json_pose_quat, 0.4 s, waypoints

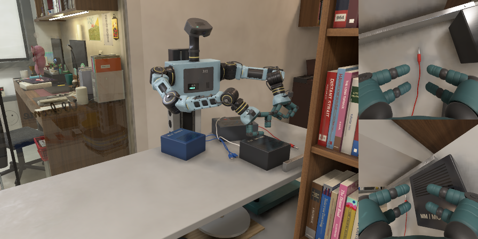R 695 39 138, 50 56 -66, -4 -74 -67, 26, tips 19 -21 109, 19 21 109, -19 21 109, -19 -21 109. L 575 260 127, 47 3 -88, -6 -100 -6, 26, tips 19 21 109, 19 -21 109, -19 -21 109, -19 21 109. Base. Camera 1604 -741 559, -88 36 -30, 38 92 -2
{"right": {"position": [0.695, 0.039, 0.138], "rotation": [0.341, -0.903, 0.113, -0.235], "gripper": 0.026, "thumb": [0.019, -0.021, 0.109], "index": [0.019, 0.021, 0.109], "middle": [-0.019, 0.021, 0.109], "ring": [-0.019, -0.021, 0.109]}, "left": {"position": [0.575, 0.260, 0.127], "rotation": [0.023, -0.969, 0.034, -0.243], "gripper": 0.026, "thumb": [0.019, 0.021, 0.109], "index": [0.019, -0.021, 0.109], "middle": [-0.019, -0.021, 0.109], "ring": [-0.019, 0.021, 0.109]}, "base": [0.000, 0.000, 0.000]}

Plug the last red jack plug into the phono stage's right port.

{"right": {"position": [0.694, 0.040, 0.138], "rotation": [0.340, -0.904, 0.113, -0.235], "thumb": [0.019, -0.022, 0.109], "index": [0.019, 0.022, 0.109], "ring": [-0.019, -0.021, 0.110]}, "left": {"position": [0.575, 0.261, 0.127], "thumb": [0.019, 0.022, 0.109], "index": [0.019, -0.022, 0.109], "ring": [-0.019, 0.022, 0.109]}, "base": [0.009, -0.020, 0.028]}
